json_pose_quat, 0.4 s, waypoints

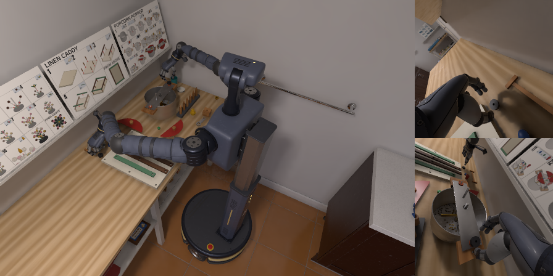R 703 -284 1039, -1 0 -100, 43 90 0, 42, tips 15 18 124, 24 75 126, 6 76 126, -10 40 66, -21 39 59. L 654 362 914, 0 0 -100, -8 -100 0, 46, tips 15 -17 125, 24 -77 126, 6 -77 125, -9 -40 66, -21 -39 59. Base. Camera -334 761 2090, 36 -56 -75, -79 -60 7
{"right": {"position": [0.703, -0.284, 1.039], "rotation": [0.005, -0.222, -0.975, 0.001], "gripper": 0.042, "thumb": [0.015, 0.018, 0.124], "index": [0.024, 0.075, 0.126], "middle": [0.006, 0.076, 0.126], "ring": [-0.010, 0.040, 0.066], "little": [-0.021, 0.039, 0.059]}, "left": {"position": [0.654, 0.362, 0.914], "rotation": [0.001, 0.999, -0.041, 0.002], "gripper": 0.046, "thumb": [0.015, -0.017, 0.125], "index": [0.024, -0.077, 0.126], "middle": [0.006, -0.077, 0.125], "ring": [-0.009, -0.040, 0.066], "little": [-0.021, -0.039, 0.059]}, "base": [0.000, 0.000, 0.000]}

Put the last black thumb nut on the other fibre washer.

{"left": {"position": [0.653, 0.362, 0.881], "thumb": [0.015, -0.017, 0.124], "index": [0.023, -0.078, 0.126]}}
